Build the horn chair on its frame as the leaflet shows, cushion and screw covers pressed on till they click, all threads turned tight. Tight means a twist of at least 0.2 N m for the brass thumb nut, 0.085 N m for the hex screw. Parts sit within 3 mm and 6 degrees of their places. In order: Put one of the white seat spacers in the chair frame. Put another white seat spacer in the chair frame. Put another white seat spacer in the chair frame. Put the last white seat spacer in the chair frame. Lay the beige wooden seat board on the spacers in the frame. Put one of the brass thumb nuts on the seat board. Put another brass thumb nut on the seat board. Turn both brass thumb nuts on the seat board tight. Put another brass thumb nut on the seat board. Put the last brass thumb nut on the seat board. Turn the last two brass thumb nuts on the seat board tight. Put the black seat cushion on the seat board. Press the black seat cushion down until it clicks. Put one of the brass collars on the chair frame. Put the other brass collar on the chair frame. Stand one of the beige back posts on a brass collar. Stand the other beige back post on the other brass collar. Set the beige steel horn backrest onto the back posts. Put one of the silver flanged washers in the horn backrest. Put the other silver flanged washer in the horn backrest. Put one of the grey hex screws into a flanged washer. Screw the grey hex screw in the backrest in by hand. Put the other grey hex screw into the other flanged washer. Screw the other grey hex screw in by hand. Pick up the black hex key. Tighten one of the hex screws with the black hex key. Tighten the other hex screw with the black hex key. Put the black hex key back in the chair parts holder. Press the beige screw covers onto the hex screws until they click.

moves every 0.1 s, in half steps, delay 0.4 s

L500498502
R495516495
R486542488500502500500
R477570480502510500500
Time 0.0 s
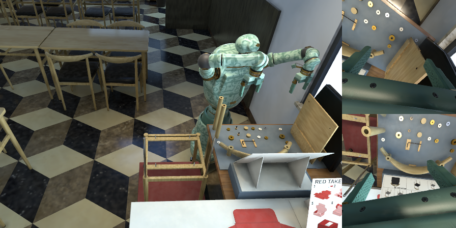C541 R627701539500600500591500541110e560663561 L720716573499600501591500541110e751678636

R471594477506522503473 L498500500
R469604477508528503500
R469608477508530501460
R469608479508532501460
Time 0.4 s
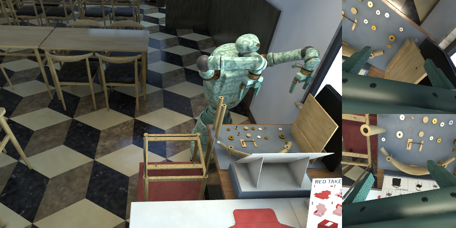C541 R625710536500600501593500538110e557668558 L720716573499600501591500541110e751678636

R468608481508534501467
R468608481510536501500
R466608483510540500500
R466606485510544498500
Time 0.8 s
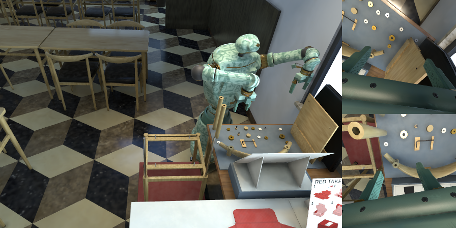C541 R618733531499600508599500516043e551681553 L720716573499600501591500541110e751678636

R466604487510546498500
R465598489513550496500e467552505
R465592491513554494500
R466576497513556494500
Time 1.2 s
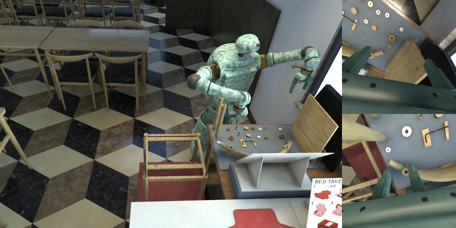C541 R611757528503599516599499486035e545695550 L720716573499600501591500541110e751678636

R469560501511558492500
R473540506510558489500
R476526511510558487500
R480514515510558487500
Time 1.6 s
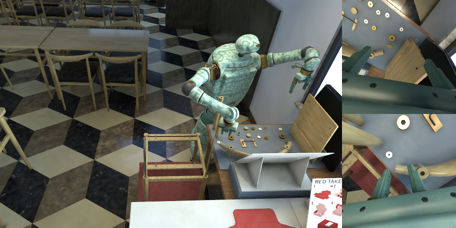C541 R604777526514596523585500448035e538706552 L720716573499600501591500541110e751678636

R483502520508558487500
R486492524506558487500
R490486529504558484500
R491504531504552486500
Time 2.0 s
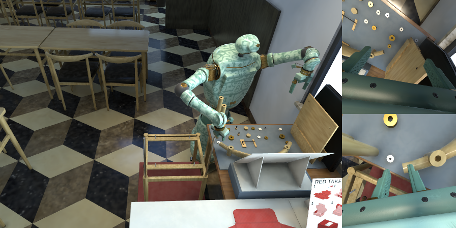C541 R599784527532593520555500416035e527713560 L720716573499600501591500541110e751678636

R495532532501540490500
R498550526501524494500
R500554516501510496500
R499542508
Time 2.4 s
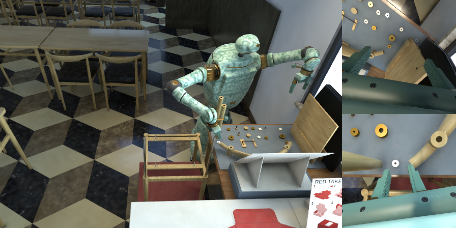C541 R596783533547588507515500401035e515715572 L720716573499600501591500541110e751678636

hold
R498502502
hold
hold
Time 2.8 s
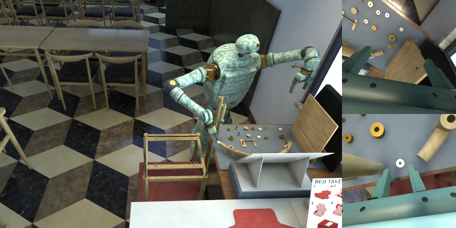C541 R596793537550586502504500400035e514717574 L720716573499600501591500541110e751678636

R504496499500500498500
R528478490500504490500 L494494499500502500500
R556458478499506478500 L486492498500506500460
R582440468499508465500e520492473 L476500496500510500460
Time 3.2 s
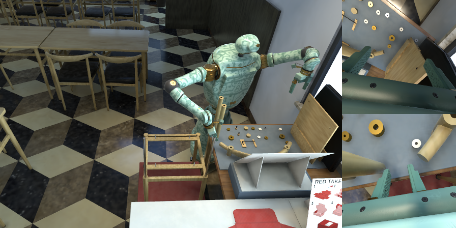C541 R596794537550586502504500400035e514718574 L720716573500600501591500541110e751678636

R595428462498510459500 L468510495500514500460
R594418453496512457500 L462518494500518500465
R589412449494514459500 L458526494500516500500
R583408444490514460500 L456530493500514500500
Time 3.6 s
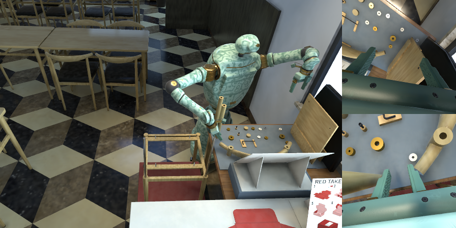C541 R607786532563578500500500400035e517717571 L717715573500600501593500537070e750677635

R582406441486514461500 L456530493500512500500
R574404438477512466500 L458532494500510500500
R568402435468512469500 L458532494500508502500
R564396439462512470500 L459532492500508502500
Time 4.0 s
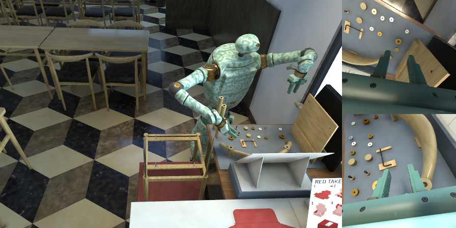C541 R626767521582556490490497401035e522716564 L708721571500600501597500526035e748679630

R557390444458512469500 L461532492500508500500
R554384449458512469500 L460534494498506500500
R549382457458512471500 L460534494498504502500
R547374467456512469500e540486474 L460534494500504502500
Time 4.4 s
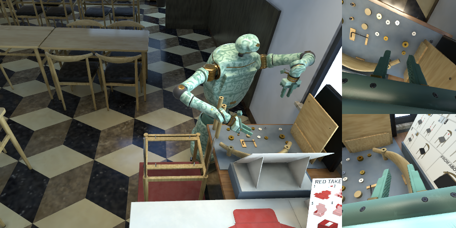C541 R641747508591532473479479404035e529716558 L699728569500600501598500519035e746682624

R540372474458512467500e538496477 L460534494500504500500
R534370479465512464500e540494478 L460534494
R527368484471514461500e542492478 L460534494500502500500
R519366481484520455500 L460536494
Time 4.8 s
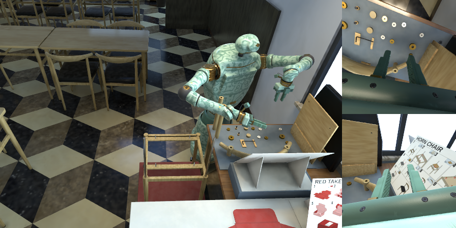C541 R652721498592501460465457417035e537713552 L691735568500600501599500516035e742686618

R509366469499524449500 L460534494500502502500e484528473
R499376451519530442500 L462534494500504502500
R491398436540536437500 L462534494
R490440434559542446500 L462534494
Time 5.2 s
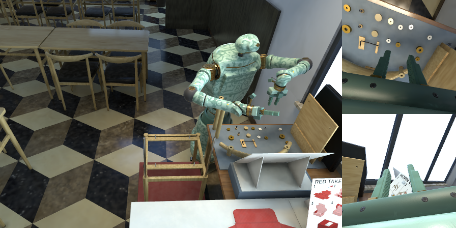C541 R658693493582468453443455431035e546712547 L682743566500600501599500514035e738689612

R495484441573542458500 L462534494498500500500
R511530465582538476500e591470489 L462534494
R531568495590532495500 L464534495500502500500
R545586535591520516500 L462534494
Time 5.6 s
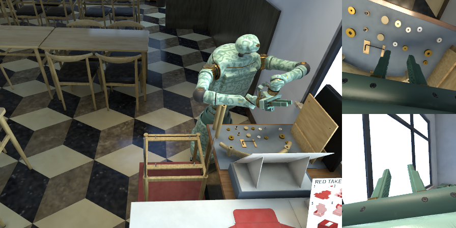C541 R657673480550457425417502444035e561708542 L674751565500600502599500512035e733694606

R556594569587506529500 L460534494
R555582595575492538500 L462534494
R552568611566482542500e564460516 L464532495
R547554620558474543500e558456519 L468528495
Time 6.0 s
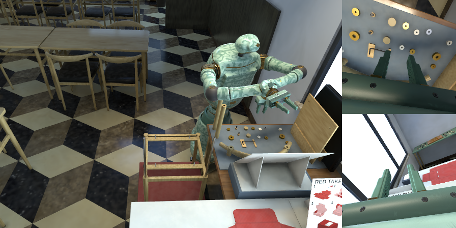C541 R663685478528510405408532476035e579703541 L666759563500600502599500512035e727699601

R540540623550468544500e549458522 L474522496
R531528606541468538500 L480518497
R520518582530474529500 L484514498
R511510548518484517500
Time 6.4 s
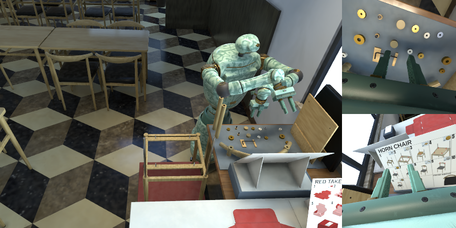C541 R674700501526562426404514477035e593695543 L658766562500600502599500511035e721703597

L498502502
R499498504
hold
L500498500
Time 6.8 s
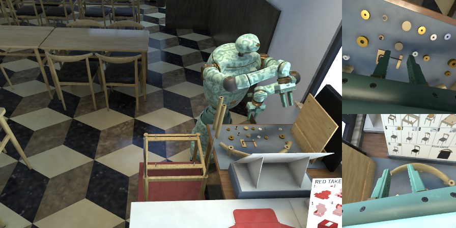C541 R679705518523581447408500461035e600690547 L655769562500600502599500511035e718705596

hold
B499501499
B497506496
B493513491
B488520486
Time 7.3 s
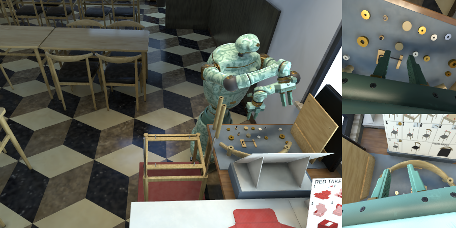C541 R679705519523582447408500460035e601689547 L655769562500600501599500511035e718705596

B484527481
B481534476
B478539473
B476543470
